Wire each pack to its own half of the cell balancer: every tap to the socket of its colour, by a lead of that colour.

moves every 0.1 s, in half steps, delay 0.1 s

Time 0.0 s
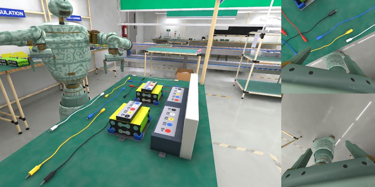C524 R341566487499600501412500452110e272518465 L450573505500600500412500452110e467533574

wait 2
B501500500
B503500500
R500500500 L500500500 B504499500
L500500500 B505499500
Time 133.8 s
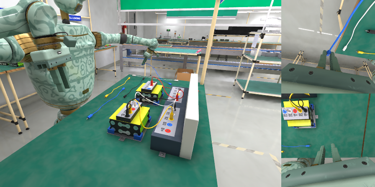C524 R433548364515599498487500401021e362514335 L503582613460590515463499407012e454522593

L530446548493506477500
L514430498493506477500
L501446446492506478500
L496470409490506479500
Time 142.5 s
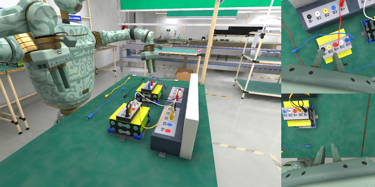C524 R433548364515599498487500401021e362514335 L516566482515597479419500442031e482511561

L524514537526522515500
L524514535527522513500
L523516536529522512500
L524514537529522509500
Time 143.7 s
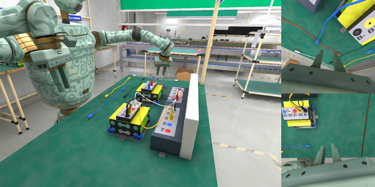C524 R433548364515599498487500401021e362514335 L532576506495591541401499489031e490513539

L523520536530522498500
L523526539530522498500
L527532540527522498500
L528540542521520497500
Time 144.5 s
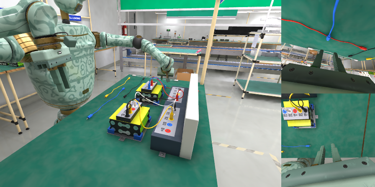C524 R433548364515599498487500401021e362514335 L543590522511571570401499516031e491525533

hold
L500500500
hold
hold
L502516496499500498492
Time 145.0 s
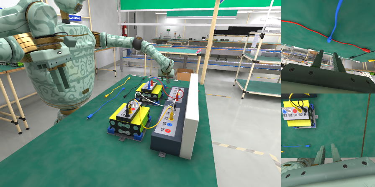C524 R433548364515599498487500401021e362514335 L544592523511571570401500516031e491527534

L505532493497500500500
L503542492497502500500
L503544495496502498500
L500540497497500500500
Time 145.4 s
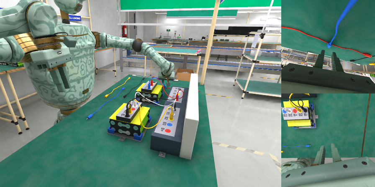C524 R433548364515599498487500401021e362514335 L544598522512572569401500517023e490531531

L499532498
L500520500
L500512500
L498512501498500501477
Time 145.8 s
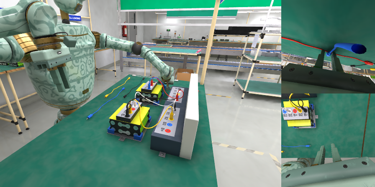C524 R433548364515599498487500401021e362514335 L545605522512572568401500517023e490535529

hold
hold
hold
hold
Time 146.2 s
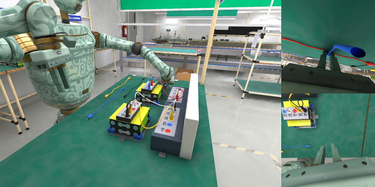C524 R433548364515599498487500401021e362514335 L545605522512572568401501517012e490535529

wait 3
L484490506
L468466509e504460541
L458434509496500501500e503436556
L451420505494498502500
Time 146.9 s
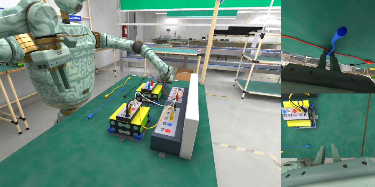C524 R433548364515599498487500401021e362514335 L542602522512573567401501517012e490532533

L466444503
L487480500498498501500
hold
hold
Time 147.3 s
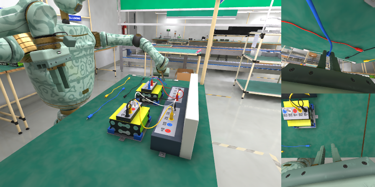C524 R433548364515599498487500401021e362514335 L535591523511575565401501516012e490522541

L498498501
L496494501
L480464496491500502500
L461428488483498504500
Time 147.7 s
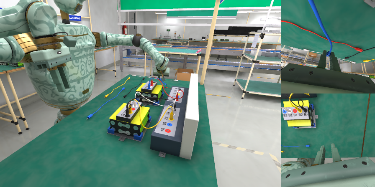C524 R433548364515599498487500401021e362514335 L535591523511575565401501516012e490522541

L450410482473496505500
L449408475468494506500
L456410470467494507500
L459412461465494506500
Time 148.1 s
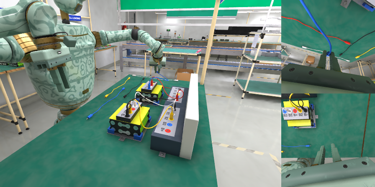C524 R433548364515599498487500401021e362514335 L526573519508586550401501515012e486510552

L469414448464494504500
L483420433463494506500
L501434421464494507500
L516446410464496504500
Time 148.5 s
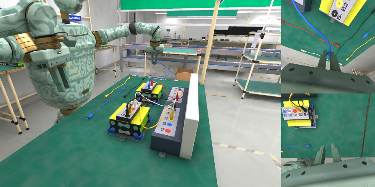C524 R433548364515599498487500401021e362514335 L519555508503597526401501510012e482501556

L526462407464496501500
L534470405462496501500
L543480405462496501500
L547486404462494501500
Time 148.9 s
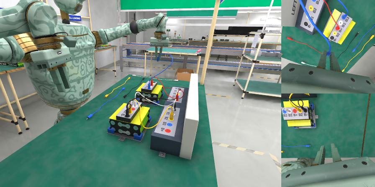C524 R433548364515599498487500401021e362514335 L525546488500600499400500507012e485500548

L549494406463494500500
L550500407463494500500
L551510406462494498500
L551520409462494498500
